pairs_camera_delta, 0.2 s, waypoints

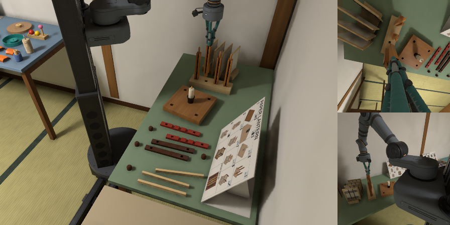R 217 -372 1426, 1 72 69, 65 52 -55, 8. Base. Camera 999, 0 -73 -69

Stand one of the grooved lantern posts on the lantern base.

position x=-21 y=-5 z=-37 rotation rx=-0.1 ry=+16.7 rz=+16.5 grip=-8 | base forward=+0 left=+0 turn_left=+0.0
